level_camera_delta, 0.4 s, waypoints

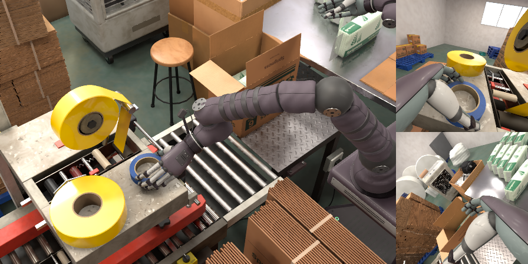R 443 956 1450, -92 39 -4, 11 36 93, 114, tips 15 -24 137, 21 109 141, 4 109 141, -13 110 136, -28 111 118. L -156 1132 894, -71 68 20, 37 12 92, 100, tips 16 15 140, 21 -97 141, 4 -103 140, -13 -101 136, -27 -99 120. Camera 1157, 0 74 67, 100 0 0

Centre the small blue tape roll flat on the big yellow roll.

R500500500500500500500 L489439489500499500485t500479503i499511500m500510500r500506500l500500500
